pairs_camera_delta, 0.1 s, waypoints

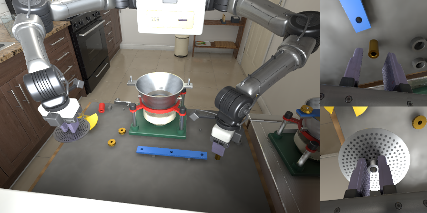R -286 61 612, 2 68 73, 99 7 -10, 17. L 196 128 618, 0 79 61, 60 -49 63, 34. Base. Camera 549, 0 -79 -61

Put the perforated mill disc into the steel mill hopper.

R: position x=+15 y=-63 z=-38 rotation rx=+0.0 ry=+0.2 rz=-0.1 grip=-17 | L: position x=+0 y=+0 z=+0 rotation rx=-0.1 ry=+0.1 rz=+0.1 | base forward=+0 left=+0 turn_left=+0.0
